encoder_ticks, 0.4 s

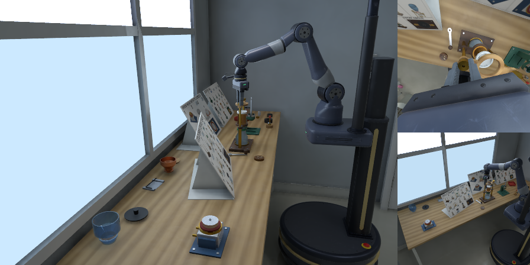R joints -18 35 72 0 73 167, 534 156 1063, 0 0 -100, 51 -86 0, 24. Torso joints 545. Base. Camera 298 1743 1420, 27 -91 -31, -96 -28 -4
1842,2447,2868,2049,2875,3952,24,545,0,0,2048

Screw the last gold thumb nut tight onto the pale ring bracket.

1842,2449,2867,2048,2876,3966,37,544,0,0,2048
